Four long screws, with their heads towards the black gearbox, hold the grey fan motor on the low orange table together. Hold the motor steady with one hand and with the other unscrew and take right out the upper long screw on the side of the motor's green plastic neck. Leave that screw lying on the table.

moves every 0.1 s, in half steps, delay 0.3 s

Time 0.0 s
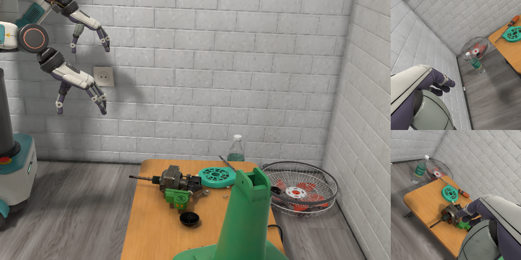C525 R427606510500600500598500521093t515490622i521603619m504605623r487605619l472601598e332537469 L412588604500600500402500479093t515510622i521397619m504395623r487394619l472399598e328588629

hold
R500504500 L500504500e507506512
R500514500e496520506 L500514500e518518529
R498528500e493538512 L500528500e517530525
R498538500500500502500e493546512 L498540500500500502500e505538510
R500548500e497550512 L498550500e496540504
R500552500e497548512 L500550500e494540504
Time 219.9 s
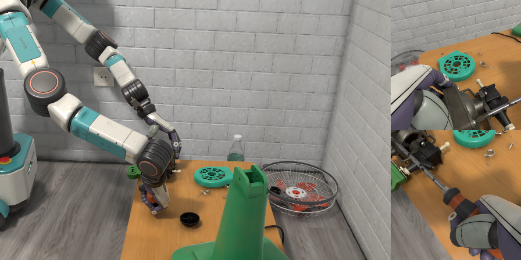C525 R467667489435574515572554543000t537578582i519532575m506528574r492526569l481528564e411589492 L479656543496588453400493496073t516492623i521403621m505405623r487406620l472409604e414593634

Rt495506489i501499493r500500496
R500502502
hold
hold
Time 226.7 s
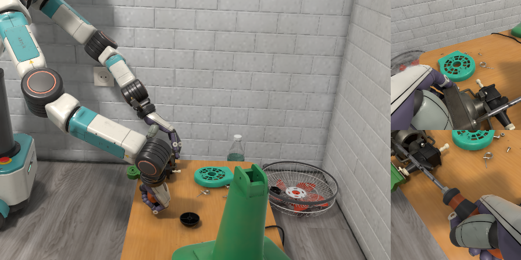C525 R468667489438577515574551543000t536578580i519531574m506528573r491526569l481528564e409589491 L479656543496588453400494496074t516492623i522402621m505405623r488406620l472409604e414593633

Rt495507491i500500494
Rt494507488i501500493
Ri501500491
R500500500
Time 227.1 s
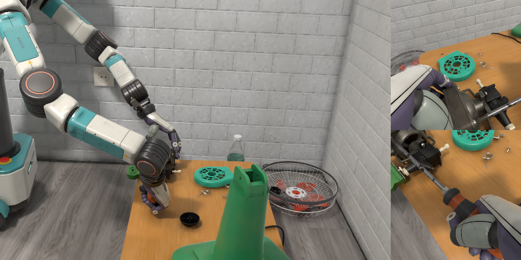C525 R468668489439578515575551543000t537577585i518532575m506528573r491526569l481529564e408589491 L479656543496588453400494496074t516492623i522402621m505405623r488406620l472409604e414593633

Rt503503499i500499499
Rt501503496i500499498
R500500502t498504492i500498497
Ri500498495 Lt499455486
Rt496504491i500498493
Ri500499492
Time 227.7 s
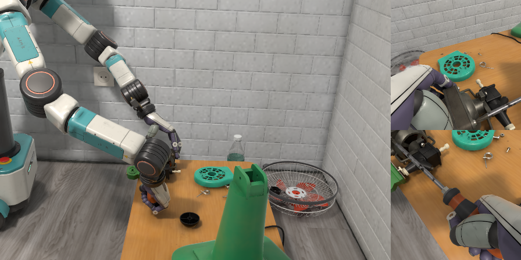C525 R468668489439578515575551543000t537578582i519531575m506528573r491526569l481529564e409589491 L479656543496588453400493496074t516492623i522402621m505405623r488406620l472409604e414593633

hold
R504502504501498488500
R512506507502498466500
R518508507503500452500
R520506505503500446500e427512470
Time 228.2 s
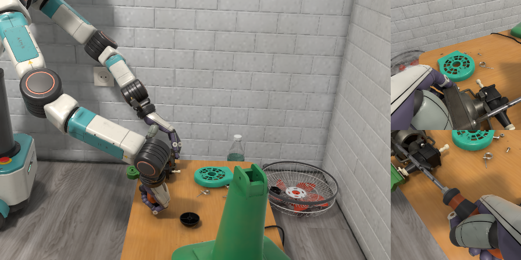C525 R468668489439578515575551543000t536578580i519531574m506528573r491526569l481529564e409589491 L479656543496588453400493496074t515492623i522402621m505405623r488406620l472409604e414593633

R522504505503500444500
R522500505503500444500
R520498505503498444500
R520498505503498444500
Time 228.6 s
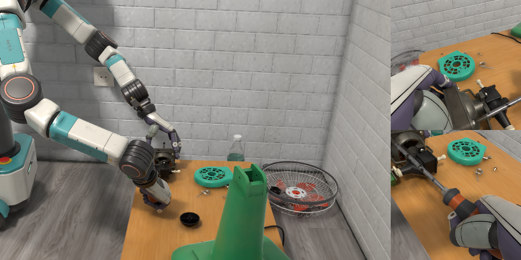C525 R472670490466592518587524544000t536578580i519531574m506528573r491526569l481529564e396591485 L479656543496588453400493496074t514492623i522402621m505405623r488405620l472409604e414592634

R520496503503500444500
R520494503503502444500
R518492503503502446500 Lt502455486r499506501
R518490503503500446500
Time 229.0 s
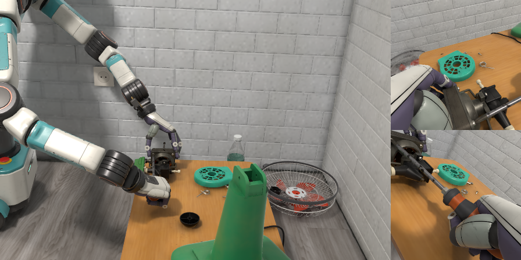C525 R479669490511597522587480545000t536578580i519531574m506528573r491526569l481529564e381601489 L479656543496588453400493496074t514492623i522402621m505405623r488405620l472409604e414592634

R518488503503500444500
R516486503503502444500
R514484501503500446500
R512484501503500446500
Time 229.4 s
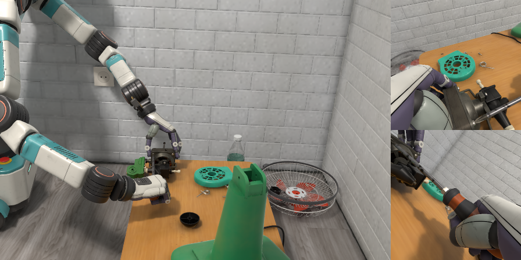C525 R484667491544586524575450543000t536578580i519531574m506528573r491526569l481529564e379609498 L479656543496588453400493496074t514492623i522402621m505405623r488405620l472409604e414592634

R510484501503502452500
R508488502502500466500 Lt503455486
R504494500501500484500
R500500496500500502500
